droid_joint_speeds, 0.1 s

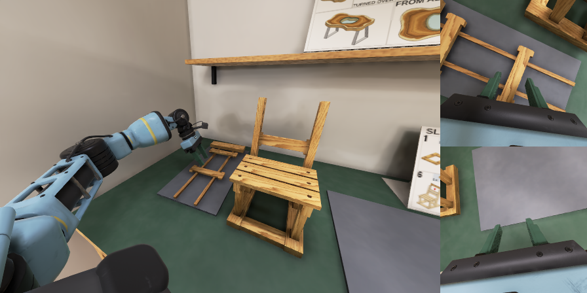R joints 104 57 -50 139 -108 96 57, 456 -214 150, 55 16 -82, 27 -96 -1, 52. L joints 114 70 -72 69 -73 84 -60, 572 512 87, 26 -40 -88, -85 -52 -1, 52. Torso joints 342. Base. Head 43 26. Camera 203 63 434, 66 61 -44, 68 -73 0

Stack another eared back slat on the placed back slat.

[0.00, 0.00, 0.00, 0.00, 0.00, 0.00, 0.00, 0.53, 0.07, -0.16, 0.02, -0.28, -0.02, 0.35, -0.55, 0.53, 0.000, 0.000, 0.000, 0.00, 0.00, 0.00]
